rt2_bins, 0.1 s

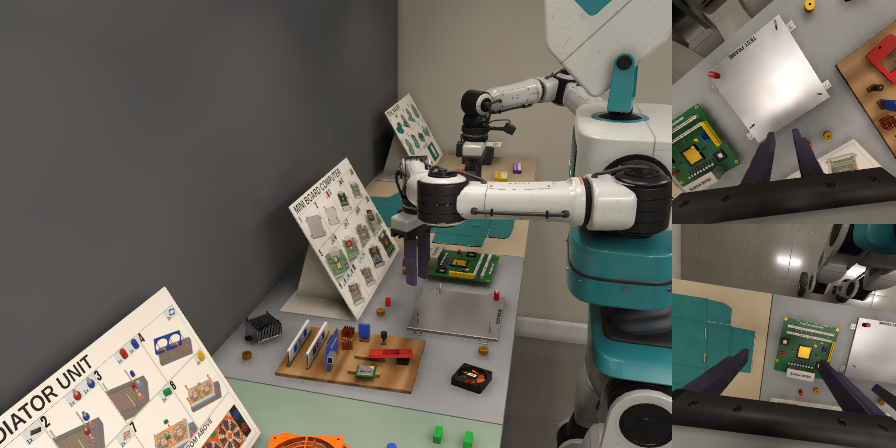R 370 -310 168, 0 0 -100, 0 100 0, 128. L 457 -22 75, -1 -4 -100, 44 90 -4, 32. Base. Camera 200 1303 722, 30 -88 -36, -95 -31 -3

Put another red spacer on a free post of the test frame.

0 128 128 128 128 128 128 0 142 133 127 131 129 156 191 128 128 128
